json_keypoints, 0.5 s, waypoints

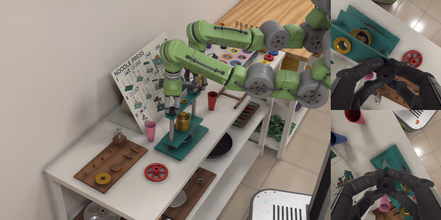R 545 17 219, 0 0 -100, -60 80 0, 2, tips 19 -9 145, 18 9 146, -18 10 146, -18 -10 146. L 609 174 219, 0 0 -100, -16 99 0, 4, tips 19 9 145, 18 -11 145, -18 -9 145, -18 9 145. Base. Camera 389 1429 1216, 15 -77 -62, -98 -20 1
{"right": {"points": [545.3, 16.6, 339.2, 552.0, 7.6, 219.2, 538.5, 25.4, 219.2], "thumb": [19.0, -8.9, 145.0], "index": [18.4, 9.5, 145.6], "middle": [-18.4, 9.8, 145.8], "ring": [-18.4, -9.8, 145.5]}, "left": {"points": [609.4, 174.4, 339.5, 607.1, 186.3, 219.5, 611.0, 162.6, 219.5], "thumb": [19.3, 9.1, 145.4], "index": [18.4, -11.0, 145.5], "middle": [-18.4, -8.9, 145.3], "ring": [-18.4, 8.7, 145.4]}, "base": [0.0, 0.0, 0.000]}

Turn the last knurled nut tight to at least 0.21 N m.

{"right": {"points": [545.8, 17.2, 340.4, 540.8, 8.3, 220.4, 550.4, 25.8, 220.4], "thumb": [17.9, -1.8, 141.5], "index": [18.4, -3.8, 140.0], "middle": [-18.4, -3.7, 139.9], "ring": [-18.4, 3.8, 140.0]}, "left": {"points": [609.0, 173.8, 340.4, 616.8, 179.6, 220.4, 600.2, 168.5, 220.4], "thumb": [18.2, 0.9, 141.6], "index": [18.4, 3.5, 138.7], "middle": [-18.4, 3.9, 139.4], "ring": [-18.4, -4.4, 139.5]}, "base": [0.1, 0.2, 0.000]}
